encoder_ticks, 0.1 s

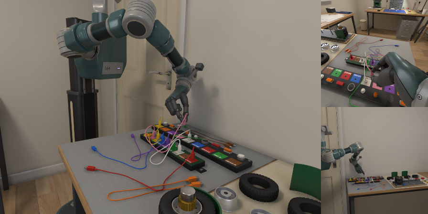R joints 104 1 -127 92 -88 101 33, 518 -47 95, 50 -26 -82, -46 -89 0, 0, tips 10 36 124, 17 56 126, 7 45 64, -10 43 56, -22 42 51. Torso joints 639. Base. Camera 810 -708 293, -50 84 -21, 86 52 3
3234,2060,609,3093,1044,3202,2426,0,10,36,124,17,56,126,7,45,64,-10,43,56,-22,42,51,639,0,0,2048

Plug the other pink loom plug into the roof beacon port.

3241,2054,593,3133,1002,3189,2441,0,13,45,121,18,47,123,7,45,64,-10,43,55,-21,41,52,639,0,0,2048
